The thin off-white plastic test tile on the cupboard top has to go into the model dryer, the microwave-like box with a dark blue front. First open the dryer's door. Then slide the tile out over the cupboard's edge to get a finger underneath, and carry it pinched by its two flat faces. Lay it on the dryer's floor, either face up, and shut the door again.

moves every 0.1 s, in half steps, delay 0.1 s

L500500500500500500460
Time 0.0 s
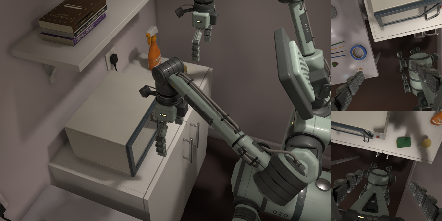C544 R522657492500600500537500593116e599617520 L493672403500600500537500593116e550637344

R494506501498502502500 L499504508501502504460
R486514502495504505500e490514526 L498510521501504508460
R473528507489508508500e481528550 L498520543504506513500
R457542512482512511500e483534562 L496532566510508521460
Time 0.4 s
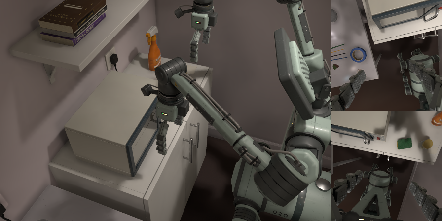C544 R519659492497600497539504592116e598618523 L493674406496600501539501592104e550637344

R450550513479514516500 L498538580516512523460
R445552512477516516500 L501540583522514522460
R445552512477516516500 L503542583524512518500
R446552514477518518500 L503542583525510516500
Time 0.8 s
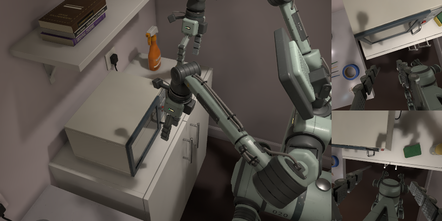C544 R508671495485597482548523585116e595625535 L493682423480597514547497588047e549638343

R448552514477518518500 L505540582525510514500
R447550512477518516500e499530539 L509538582523508514500
R445550512475518517500e499530537 L507538582517506513500
R446552514475518517500e497534537 L505536584510504512500
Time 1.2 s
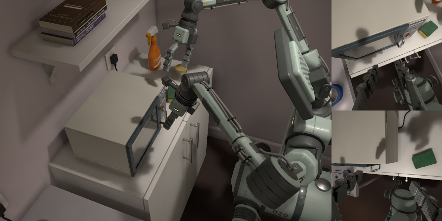C544 R496682497470590468555544571116e595632544 L494691441471591531553488584044e546639344

R448552514477516516500 L503534585502500512500e475470565
R449550511479516516500 L503532583492494512500e463472586
R459540509482514513500 L502524569489492508500e460484582
R473528507487510508500 L500514547489494506500e466496561
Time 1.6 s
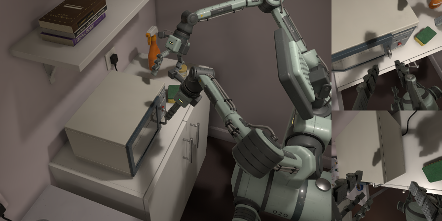C544 R485693500455579458557561555116e593640552 L495698459463588528553495585044e541633358

R486514502495504505500 L498506523e478502534
L499502508498500502500e492502512
hold
hold
